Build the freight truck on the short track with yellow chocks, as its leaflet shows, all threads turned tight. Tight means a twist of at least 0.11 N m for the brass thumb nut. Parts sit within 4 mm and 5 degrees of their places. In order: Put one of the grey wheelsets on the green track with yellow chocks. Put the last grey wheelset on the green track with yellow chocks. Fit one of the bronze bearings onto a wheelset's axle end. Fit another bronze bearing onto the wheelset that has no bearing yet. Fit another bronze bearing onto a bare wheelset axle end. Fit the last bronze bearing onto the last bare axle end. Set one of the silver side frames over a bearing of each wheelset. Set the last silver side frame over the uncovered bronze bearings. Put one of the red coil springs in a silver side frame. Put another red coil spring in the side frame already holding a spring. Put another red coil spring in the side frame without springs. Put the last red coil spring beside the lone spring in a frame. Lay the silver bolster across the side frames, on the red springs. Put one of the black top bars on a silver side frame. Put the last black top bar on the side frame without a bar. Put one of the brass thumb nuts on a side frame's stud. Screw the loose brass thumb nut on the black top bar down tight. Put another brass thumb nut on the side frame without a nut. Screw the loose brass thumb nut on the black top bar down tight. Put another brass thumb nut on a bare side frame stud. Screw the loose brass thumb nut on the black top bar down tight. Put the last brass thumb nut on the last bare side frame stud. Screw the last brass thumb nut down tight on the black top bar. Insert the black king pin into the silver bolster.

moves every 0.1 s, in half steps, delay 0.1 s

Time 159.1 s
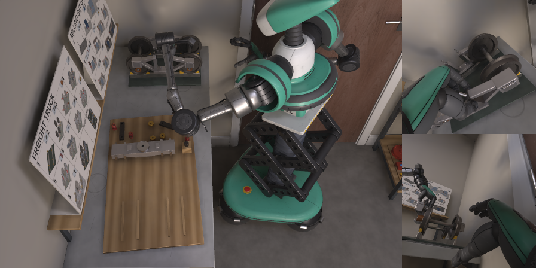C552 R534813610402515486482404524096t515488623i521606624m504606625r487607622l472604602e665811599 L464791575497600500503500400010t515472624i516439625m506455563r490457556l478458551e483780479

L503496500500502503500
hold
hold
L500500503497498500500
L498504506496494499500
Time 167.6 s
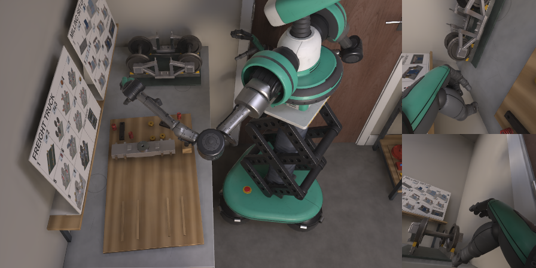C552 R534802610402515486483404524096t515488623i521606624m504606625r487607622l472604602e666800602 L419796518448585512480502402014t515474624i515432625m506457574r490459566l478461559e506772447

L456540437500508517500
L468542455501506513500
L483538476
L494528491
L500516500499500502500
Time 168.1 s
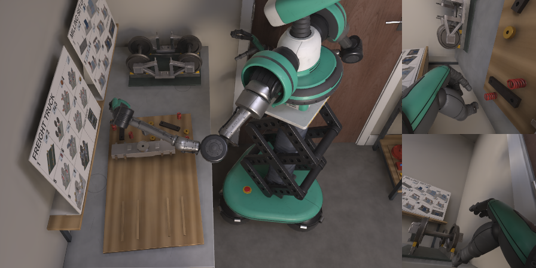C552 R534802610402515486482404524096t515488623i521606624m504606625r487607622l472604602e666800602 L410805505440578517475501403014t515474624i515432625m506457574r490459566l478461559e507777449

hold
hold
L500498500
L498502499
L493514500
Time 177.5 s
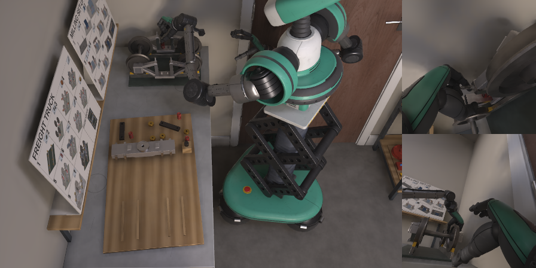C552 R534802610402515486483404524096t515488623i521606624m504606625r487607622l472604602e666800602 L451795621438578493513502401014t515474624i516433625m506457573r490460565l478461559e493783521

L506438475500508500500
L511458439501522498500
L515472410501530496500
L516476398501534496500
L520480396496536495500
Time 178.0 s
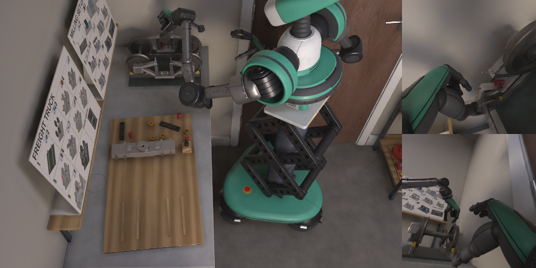C552 R534802610402514486483404524096t515488623i521606624m504606625r487607622l472604602e666800602 L454780607439579505495502400014t515474624i515432625m506456574r490460566l478460559e488782505

L523484399491536491500e494488398
L522486403487534491500
L523490406485532490500
L523496406484530488500
L521498407481532489500
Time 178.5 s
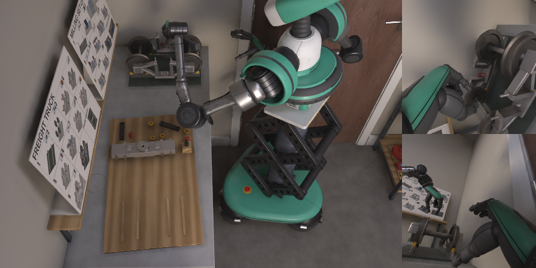C552 R534802610402515486483404524096t515488623i521606624m504606625r487607622l472604602e666800602 L460777581448584516463495407014t515474624i515432625m506456574r490460566l478460559e488778481

L518502409484532488500
L515506410488534489500
L513512409490534490500
L510516409490534490500
L511522412491534489500
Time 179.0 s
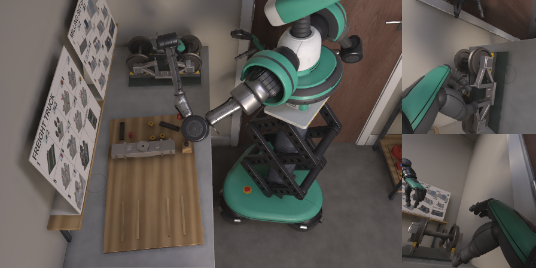C552 R534802610402514486483404524096t515488623i521606624m504606625r487607622l472604602e666800602 L465778556460589521436489424014t515474624i515432625m506456574r490460566l478460559e494773462

L511532415492534487500
L513542416490534486500e531496456
L515550420490532483500
L515558423488530482500
L517562424487532484500e525488469
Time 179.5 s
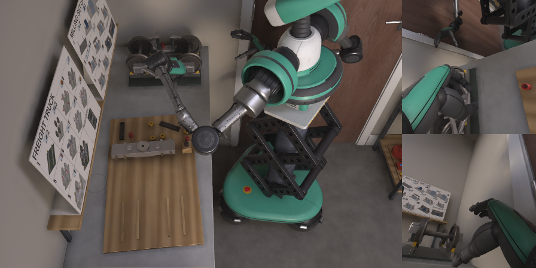C552 R534802610402515486483404524096t515488623i521606624m504606625r487607622l472604602e666800602 L469788534479595524415494448014t515474624i515432625m506456574r490460566l478460559e502772451

L516564433489528485500e522480469
L513562448490520486500e515484479
L509554467493514490500e509480484
L504542483e504480488
L502526494
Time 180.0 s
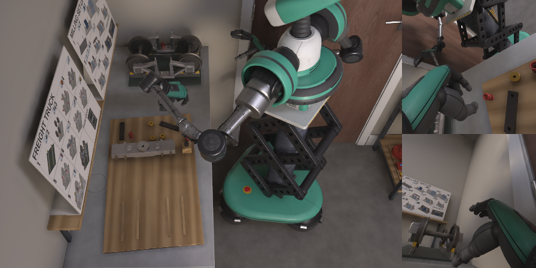C552 R534802610402515486482404524096t515488623i521606624m504606625r487607622l472604602e666800602 L473803520494598520406501466014t515474624i515432625m506456574r490460566l478460559e506768446

L501512498
hold
hold
L502516501
L502530504
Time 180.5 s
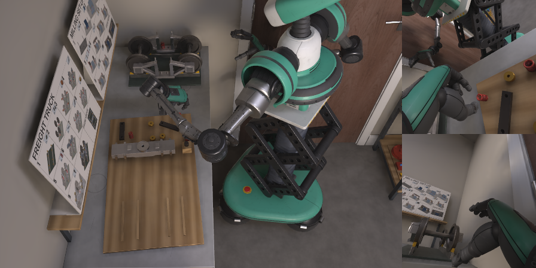C552 R534802610402515486483404524096t515488623i521606624m504606625r487607622l472604602e666800602 L473808519494598520406501467014t515474624i515432625m506456574r490460566l478460559e506768445

L502532501
L500526500
L500520500
L500514500
hold
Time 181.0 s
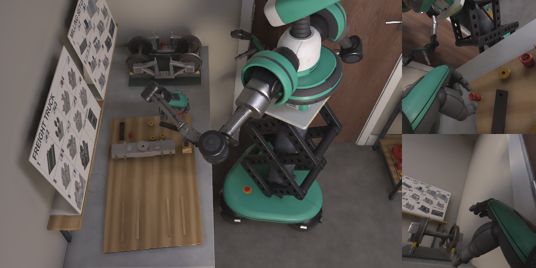C552 R534802610402515486483404524096t515488623i521606624m504606625r487607622l472604602e666800602 L473815520494598520406501467014t515474624i515432625m506456574r490460566l478460559e507770445

hold
hold
Lt500496500i500505500
hold
Li500506500
Lt500497501i501506500
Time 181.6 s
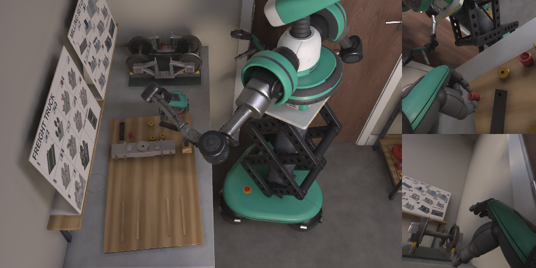C552 R534802610402515486483404524096t515488623i521606624m504606625r487607622l472604602e666801602 L473815520494598520406501467008t515470624i515437626m506456574r490460566l478460559e507770445

Li501506500
Lt500496500i501506500
Lt500496499i500504499
Lt501490497i501509497m500500498r500500498l501500499
Lt502485495i503514494m500500497r500500497l501500497
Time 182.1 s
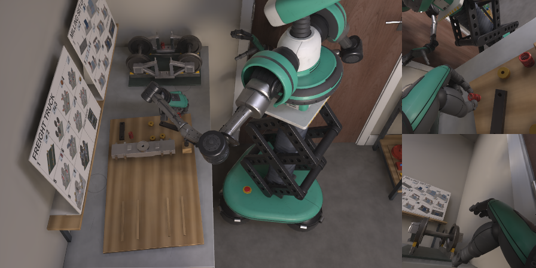C552 R534802610402515486483404524096t515488623i521606624m504606625r487607622l472604602e666801602 L474815519494598520406501467005t515469625i516441626m506456574r490460566l479460559e507770445

Lt502484495i503515494m500500497
L500488503t502483495i503517494m500500497r500500497l500500497
L499468504500498500500t501484495m500500497r500500497
L497452518500492500500m500500497l500500498
L495444538500486500500m500500497r500500497l501499498
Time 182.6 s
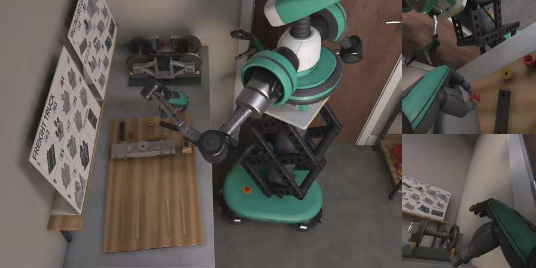C552 R534802610402515486483404524096t515488623i521606624m504606625r487607622l472604602e666801602 L473809521493598519407501464003t515467624i517442626m506456569r490460561l479460555e506769446

L491436557498480499500
L490430569500474497500t502484495m500500497r500499497l500499498
L488428575501472496500
L487426577500470497500t503484495m500500497l500500498
L487426577500470497500r499499499l500499498
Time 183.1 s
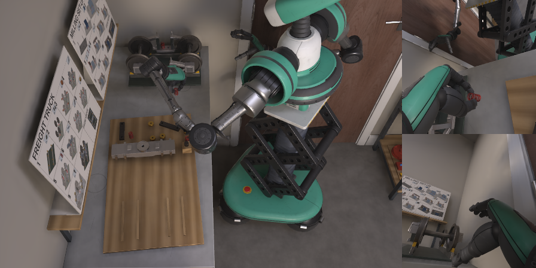C552 R534802610402515486483404524096t515488623i521606624m504606625r487607622l472604602e666801602 L470790540492598515418502443004t515467624i517442626m506456565r490459557l479459552e496772458

L487428577501470498500
L483436583498470499500m500499499r500499499
L477452591497468500500
L474468599497466500500
L473482601500466500500r499499499
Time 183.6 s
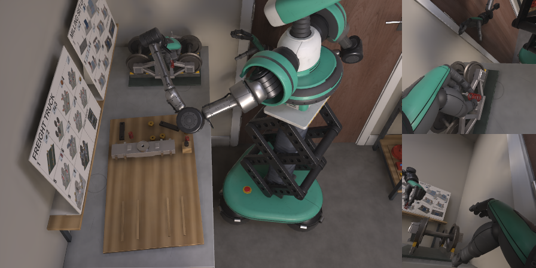C552 R534802610402515486483404524096t515488623i521606624m504606625r487607622l472604602e666801602 L465776563489599509438501422004t516468624i517442626m506455563r490458556l478458551e485771480

L474492602506466502500
L477498601513466502500
L483500601516468502500
L484504602515466503500
L485506604509466504500
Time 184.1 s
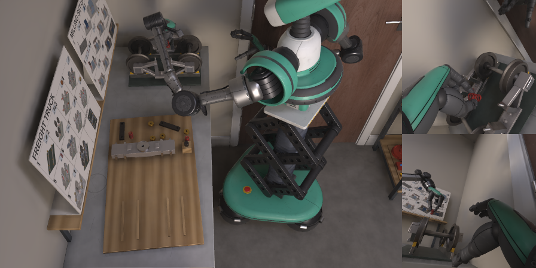C552 R534802610402515486483404524096t515488623i521606624m504606625r487607622l472604602e666801602 L460774592486598513465507407004t516468624i517442626m506455563r489457556l478458551e483771498

L489510605505466503500
L493514603498464503500
L493516596493466503500
L495524577493474503500
L496540551495482504500
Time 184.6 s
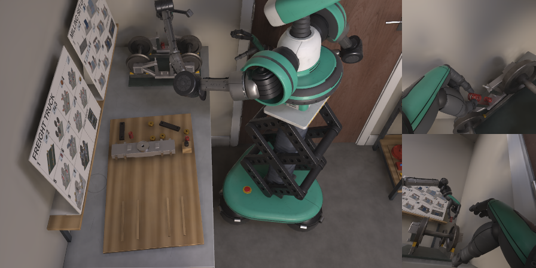C552 R534802610402515486483404524096t515488623i521606624m504606625r487607622l472604602e666801602 L458778617482598504494503400004t516468624i517442626m506455563r489457556l478458551e485767519

L497554525498490503500
L498564506t503483495
L499558502
L500548500
L500540500
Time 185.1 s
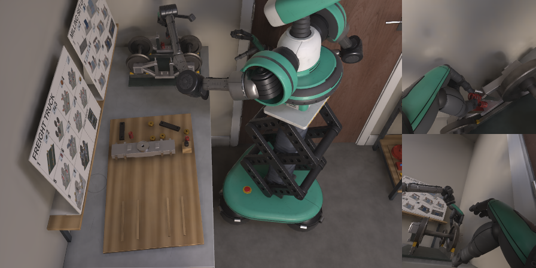C552 R534802610402515486482404524096t515488623i521606624m504606625r487607622l472604602e666801602 L458793621480598502498502400004t517467625i517442626m506455563r489457556l478458551e487773520

L500536500
L500534497
L500528497
L498520499
L500508500
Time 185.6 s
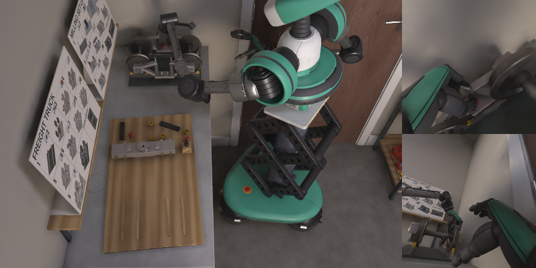C552 R534802610402515486482404524096t515488623i521606624m504606625r487607622l472604602e666801602 L457801621480598503498502400004t517467625i517442626m506455563r489457556l478458551e489777519

hold
hold
hold
L497504500500498500500
L496508502
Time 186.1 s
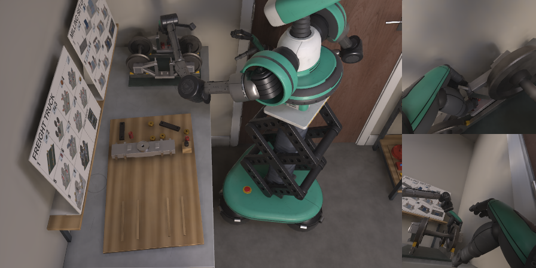C552 R534802610402515486483404524096t515488623i521606624m504606625r487607622l472604602e666800602 L457801621480598503499502400004t517467625i517442626m506455563r489457556l478458551e489777519

L497510500
L500510500
L501510498
L500510500
L500510500
